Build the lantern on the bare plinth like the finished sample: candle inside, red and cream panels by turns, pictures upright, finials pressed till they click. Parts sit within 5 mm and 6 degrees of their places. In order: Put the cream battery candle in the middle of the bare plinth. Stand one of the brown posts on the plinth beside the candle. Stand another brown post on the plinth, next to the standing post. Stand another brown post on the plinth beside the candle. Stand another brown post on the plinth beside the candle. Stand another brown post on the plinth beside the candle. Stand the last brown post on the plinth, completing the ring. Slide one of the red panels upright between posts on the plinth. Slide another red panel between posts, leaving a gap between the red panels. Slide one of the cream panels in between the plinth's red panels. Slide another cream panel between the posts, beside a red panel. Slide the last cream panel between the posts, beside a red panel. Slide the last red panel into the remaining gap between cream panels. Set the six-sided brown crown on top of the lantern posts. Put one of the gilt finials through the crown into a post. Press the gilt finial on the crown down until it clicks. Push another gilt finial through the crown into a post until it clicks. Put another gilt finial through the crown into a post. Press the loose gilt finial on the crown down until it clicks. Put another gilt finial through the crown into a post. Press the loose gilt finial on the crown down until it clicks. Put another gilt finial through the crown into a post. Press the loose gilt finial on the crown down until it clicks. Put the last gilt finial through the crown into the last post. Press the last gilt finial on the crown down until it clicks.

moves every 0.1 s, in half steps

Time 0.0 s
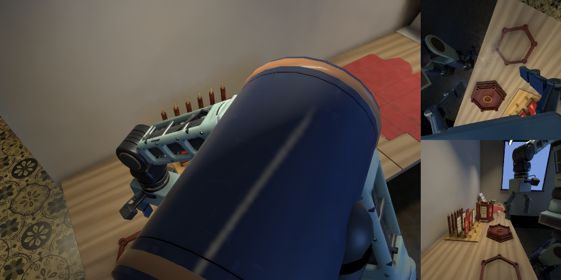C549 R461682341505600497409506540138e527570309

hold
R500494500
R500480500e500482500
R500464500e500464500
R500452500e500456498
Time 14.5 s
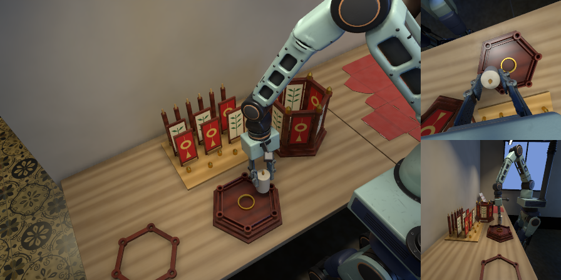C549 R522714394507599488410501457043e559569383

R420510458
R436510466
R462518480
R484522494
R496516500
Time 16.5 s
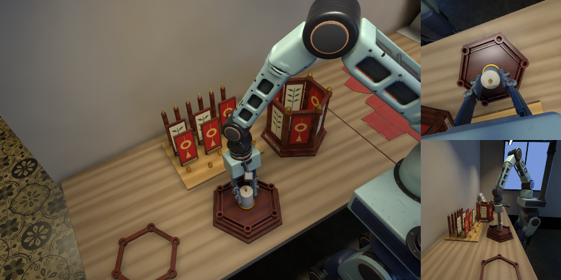C549 R508725386506599488410500457043e547580380

R500510500
R500500500
hold
hold
hold
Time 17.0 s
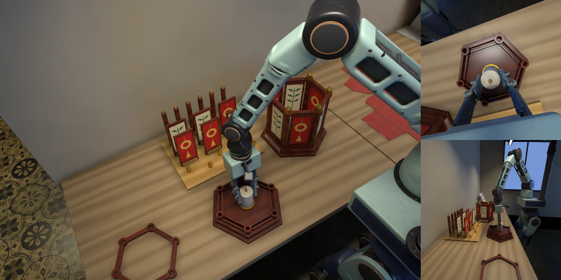C549 R508725386506599488410500457043e547580380

hold
hold
R500500500500500500510
hold
hold
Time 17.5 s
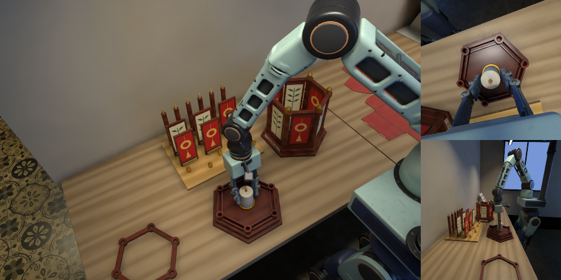C549 R508725386506599488410500457053e547580380

hold
hold
hold
hold
R500498500
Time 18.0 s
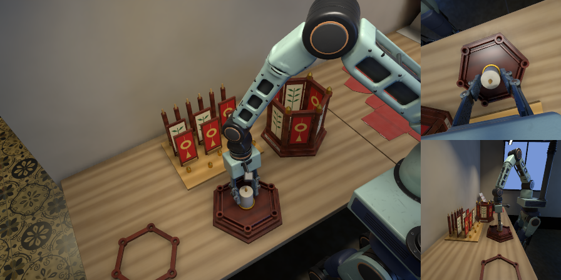C549 R508725386506599488410500457053e547580380

R500496500
R500492500
R500488500498500500510
R500476498
R500462500
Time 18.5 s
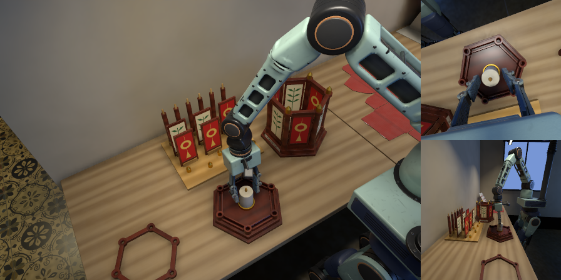C549 R508721386506599487410500457063e549578380

R500446502
R498438506502498500478
R486450526504490500500
R474464550508482502500
R462468572510478506500
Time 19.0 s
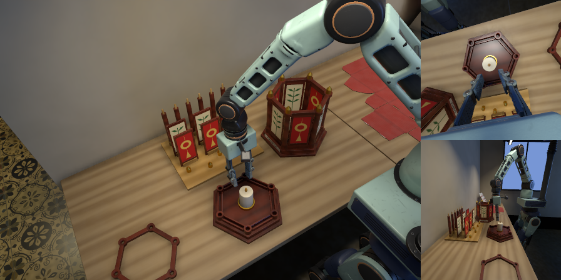C549 R504708394505600492414500449041e555571378

R456464584510474508500
R452464592512472508500
R450466592512472508500
R452466588512472510500
R452464590512472512500
